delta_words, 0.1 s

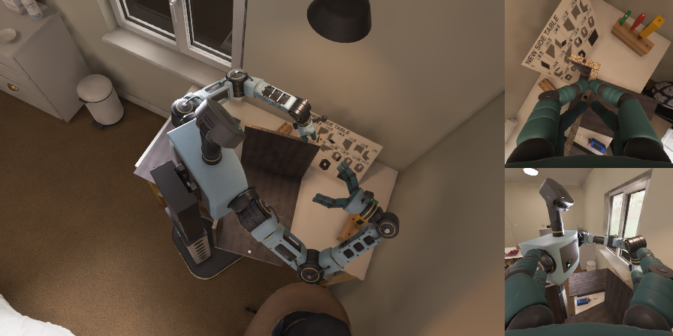R 330 969 387, -78 0 63, 63 1 78, 112, tips 18 -73 127, 19 73 127, -19 73 127, -19 -73 127. L 352 1231 707, 40 91 3, 8 0 -100, 0, tips 18 6 130, 19 -7 131, -19 -9 131, -19 11 131. Base. Camera 2448, 7 91 40, 100 -8 0

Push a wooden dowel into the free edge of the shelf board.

R right 0t500499499i500500500m500500500r500500500 L right 4 down 11 away 7 open 1t500498500i500503499m500506497r500494498 B500500500
